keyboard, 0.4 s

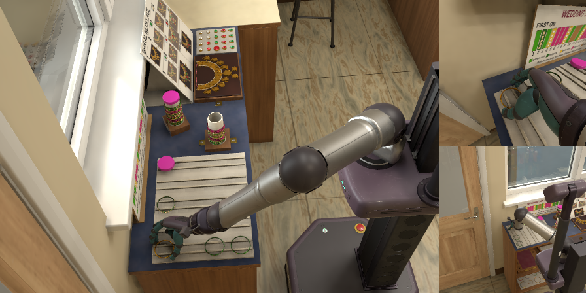R -249 1269 631, -43 82 -37, -73 -7 68, 65, tips 15 7 124, 23 87 125, 6 86 125, -10 40 66, -21 39 60. Base. Camera 1297, -5 78 62, 100 6 0

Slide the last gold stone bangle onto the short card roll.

> f3 x11 thumb 0 3 0 index 0 -2 0 middle 0 -2 0 ring 0 1 -2 little -1 1 -2
